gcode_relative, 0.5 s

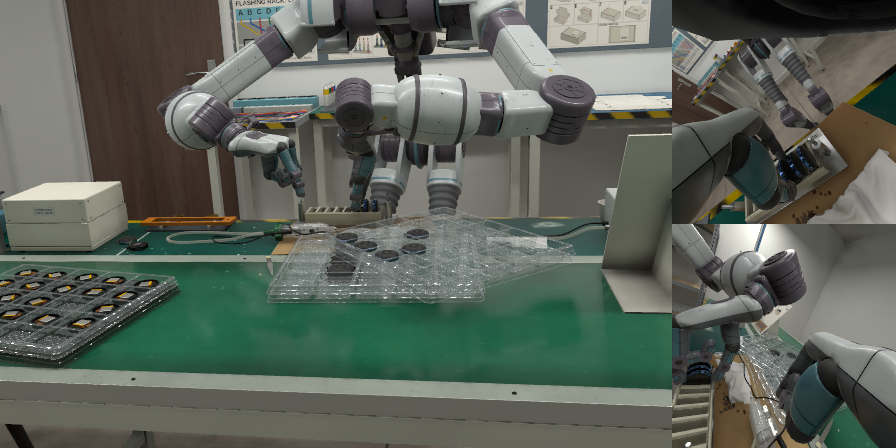R 645 -75 111, -1 45 -89, 41 82 41, 0, tips 30 54 100, 26 60 154, 8 54 93. L 512 14 59, 10 -16 -98, 98 18 7, 21, tips 21 -31 153, 22 -89 155, 9 -55 83. Base. Camera 1962 519 441, -90 -35 -27, -34 94 -6

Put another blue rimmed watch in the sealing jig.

T2 G91 G1 X0.8 Y0.0 Z0.2 A0.0 B0.0 C0.0 S24.0
T2 M100 (thumb) -0.4 8.1 1.1
T2 M100 (index) -1.2 -8.7 1.0
